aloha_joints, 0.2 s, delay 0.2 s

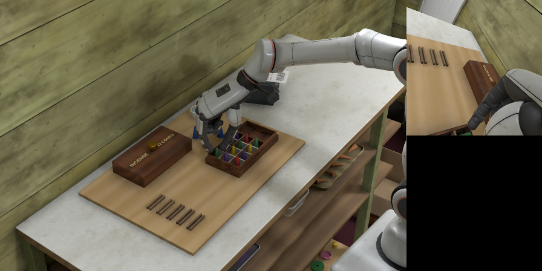R joints -2 4 109 27 55 -88, 589 148 69, 3 4 -100, 61 79 5, 4, tips 21 48 176, 22 85 178, 9 60 103, -14 58 90, -31 56 82. Torso joints 304. Camera -393 1241 1182, 55 -59 -59, -74 -68 -2
[-0.043, 0.070, 1.903, 0.473, 0.958, -1.538, 0.03, 0.021, 0.048, 0.176, 0.022, 0.085, 0.178, 0.009, 0.060, 0.103, -0.014, 0.058, 0.090, -0.031, 0.056, 0.082, 0.304]

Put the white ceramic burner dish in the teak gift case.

[-0.043, 0.052, 1.865, 0.423, 0.993, -1.477, 0.20, 0.021, 0.030, 0.177, 0.021, 0.103, 0.178, 0.008, 0.061, 0.106, -0.014, 0.058, 0.093, -0.030, 0.055, 0.084, 0.304]
